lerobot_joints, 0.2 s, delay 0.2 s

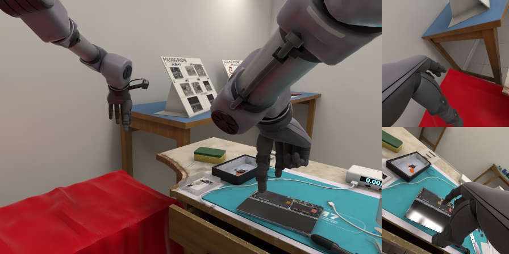R joints -55 3 114 -42 -46 85, 119 -358 861, 0 0 -100, 56 -83 -1, 47, tips 14 4 124, 24 88 126, 5 44 74, -11 40 66, -27 37 59. L joints 43 -21 25 144 36 -147, 618 -70 864, 0 0 -100, -100 0 0, 96, tips 15 12 123, 26 -105 124, 5 -106 125, -16 -106 122, -40 -102 103. Torso joints 606. Base. Camera -324 -94 1077, 95 -21 -23, -21 -98 2
{"right_j1.pos": -54.9, "right_j2.pos": 3.3, "right_j3.pos": 113.5, "right_j4.pos": -42.0, "right_j5.pos": -46.1, "right_j6.pos": 85.3, "right_grip.pos": 49, "right_thumb_x.pos": 14.5, "right_thumb_y.pos": 4.2, "right_thumb_z.pos": 124.3, "right_index_x.pos": 24.3, "right_index_y.pos": 88.4, "right_index_z.pos": 125.7, "right_middle_x.pos": 5.0, "right_middle_y.pos": 43.7, "right_middle_z.pos": 74.1, "right_ring_x.pos": -11.3, "right_ring_y.pos": 39.7, "right_ring_z.pos": 65.8, "right_little_x.pos": -27.0, "right_little_y.pos": 37.4, "right_little_z.pos": 59.4, "left_j1.pos": 42.7, "left_j2.pos": -20.7, "left_j3.pos": 24.7, "left_j4.pos": 143.8, "left_j5.pos": 36.5, "left_j6.pos": -147.3, "left_grip.pos": 100, "left_thumb_x.pos": 15.0, "left_thumb_y.pos": 12.0, "left_thumb_z.pos": 123.1, "left_index_x.pos": 25.9, "left_index_y.pos": -105.4, "left_index_z.pos": 124.4, "left_middle_x.pos": 5.0, "left_middle_y.pos": -106.2, "left_middle_z.pos": 125.3, "left_ring_x.pos": -16.1, "left_ring_y.pos": -106.3, "left_ring_z.pos": 121.7, "left_little_x.pos": -39.7, "left_little_y.pos": -102.0, "left_little_z.pos": 103.2, "t1.pos": 605.7, "forward.pos": 0.0, "left.pos": 0.0, "turn_left.pos": 0.0}

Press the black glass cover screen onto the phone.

{"right_j1.pos": -58.9, "right_j2.pos": -0.3, "right_j3.pos": 120.9, "right_j4.pos": -42.0, "right_j5.pos": -47.6, "right_j6.pos": 80.6, "right_grip.pos": 48, "right_thumb_x.pos": 15.1, "right_thumb_y.pos": 5.1, "right_thumb_z.pos": 124.1, "right_index_x.pos": 24.1, "right_index_y.pos": 88.6, "right_index_z.pos": 125.7, "right_middle_x.pos": 5.0, "right_middle_y.pos": 43.7, "right_middle_z.pos": 74.2, "right_ring_x.pos": -11.6, "right_ring_y.pos": 39.9, "right_ring_z.pos": 65.4, "right_little_x.pos": -26.7, "right_little_y.pos": 37.8, "right_little_z.pos": 59.4, "left_j1.pos": 42.7, "left_j2.pos": -20.7, "left_j3.pos": 24.7, "left_j4.pos": 143.7, "left_j5.pos": 36.5, "left_j6.pos": -147.3, "left_grip.pos": 100, "left_thumb_x.pos": 15.0, "left_thumb_y.pos": 11.9, "left_thumb_z.pos": 123.1, "left_index_x.pos": 25.9, "left_index_y.pos": -105.4, "left_index_z.pos": 124.4, "left_middle_x.pos": 5.0, "left_middle_y.pos": -106.2, "left_middle_z.pos": 125.3, "left_ring_x.pos": -16.1, "left_ring_y.pos": -106.3, "left_ring_z.pos": 121.7, "left_little_x.pos": -39.7, "left_little_y.pos": -102.0, "left_little_z.pos": 103.2, "t1.pos": 605.7, "forward.pos": 0.0, "left.pos": -0.2, "turn_left.pos": 0.0}
